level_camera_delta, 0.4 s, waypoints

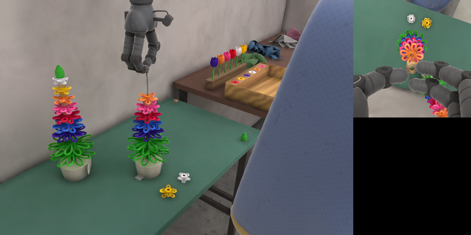R -84 312 832, 1 100 0, -42 0 -91, 5, tips 0 -17 159, 15 15 161, -15 5 159. Camera 674, 1 49 87, 100 -3 0

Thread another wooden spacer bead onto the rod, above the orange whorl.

R500508500500500500495t500503499i500496498m500500500
